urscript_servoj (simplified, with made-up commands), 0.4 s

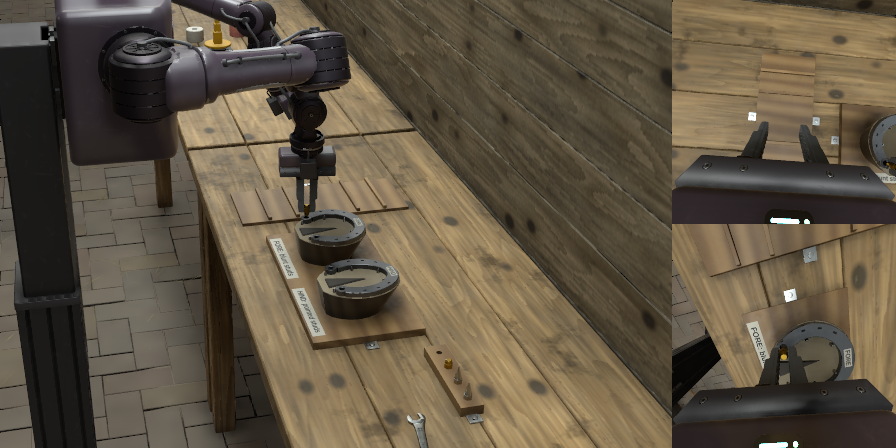R joints 90 -11 -113 76 -68 5 -83, 405 119 109, 0 0 -100, 99 -15 0, 12. L joints 76 85 -93 121 -54 -23 -61, 459 348 169, 43 -1 -90, 0 -100 1, 44. Torso joints 858. Camera -25 -1727 1029, 23 86 -45, 97 -25 2
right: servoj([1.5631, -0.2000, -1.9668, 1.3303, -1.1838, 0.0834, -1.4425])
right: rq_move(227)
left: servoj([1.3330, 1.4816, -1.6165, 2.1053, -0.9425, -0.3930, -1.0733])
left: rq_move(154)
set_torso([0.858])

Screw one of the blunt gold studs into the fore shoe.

right: servoj([1.5509, -0.2083, -1.9790, 1.3249, -1.1757, 0.0685, -1.4383])
right: rq_move(255)
